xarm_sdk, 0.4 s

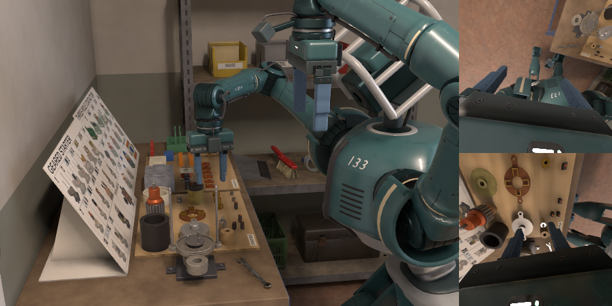R 383 -246 148, 0 5 -100, -99 -17 -1, 51. L 262 188 417, 0 -1 -100, 0 -100 1, 110. Base. Camera 502 987 625, -13 -94 -32, -99 14 -1
right.set_servo_cartesian([383.2, -245.8, 148.4, -179.5, 3.1, -80.4])
right.set_gripper_position(393)
left.set_servo_cartesian([262.5, 187.6, 417.0, 179.7, 0.0, 0.0])
left.set_gripper_position(850)
base.move(0.0, 0.0, 0.0)

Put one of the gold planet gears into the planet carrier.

right.set_servo_cartesian([357.7, -332.2, 104.9, -180.1, 4.2, -95.1])
left.set_servo_cartesian([262.9, 187.2, 417.1, 179.7, -0.1, 0.0])
base.move(-0.2, -0.1, 0.0)
